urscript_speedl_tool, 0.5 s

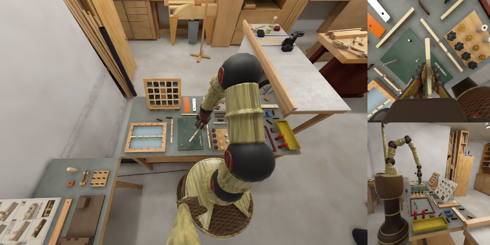R 137 887 467, -2 100 5, 80 5 -60, 11. Base. Camera 1885, 0 87 50, 100 0 0

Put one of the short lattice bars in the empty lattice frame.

speedl(in_tool([-0.143, -0.195, 0.008, 0.03, -0.01, -0.29]), a=5)
rq_move(254)
set_base([0.000, 0.000, 0.000])
